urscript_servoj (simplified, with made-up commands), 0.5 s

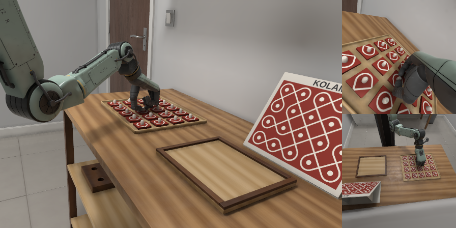R joints -20 14 98 -12 -77 19, 639 178 14, 0 0 -100, 100 0 0, 6, tips 22 38 128, 24 74 131, 8 52 89, -13 48 80. Torso joints 583. Base. Camera 13 -619 340, 66 68 -31, 73 -68 7
servoj([-0.3491, 0.2402, 1.7135, -0.2142, -1.3447, 0.3327])
rq_move(242)
set_thumb([0.022, 0.038, 0.128])
set_index([0.024, 0.074, 0.131])
set_middle([0.008, 0.052, 0.089])
set_ring([-0.013, 0.048, 0.080])
set_torso([0.583])
set_base([0.000, 0.000, 0.0000])

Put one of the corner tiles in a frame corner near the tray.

servoj([-0.3496, 0.2371, 1.7077, -0.2151, -1.3347, 0.3358])
rq_move(255)
set_thumb([0.022, 0.043, 0.128])
set_index([0.024, 0.069, 0.131])
set_ring([-0.014, 0.048, 0.080])
